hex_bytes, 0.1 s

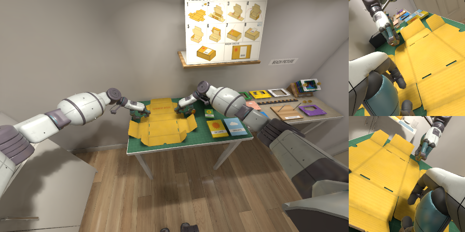R 65 659 602, -10 100 -1, -99 -10 -6, 16, tips 24 33 133, 25 84 135, 8 54 93. L -237 658 561, 10 99 2, -97 10 -22, 16, tips 24 -33 133, 25 -84 135, 8 -54 93. Base. Head -9 49. Camera 686, 0 75 66, 100 0 0

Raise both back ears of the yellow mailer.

7FD817896800800800DCF8008008008008008008008008007FA82B89C800800800DDE800800800800800800800800800800800800800800
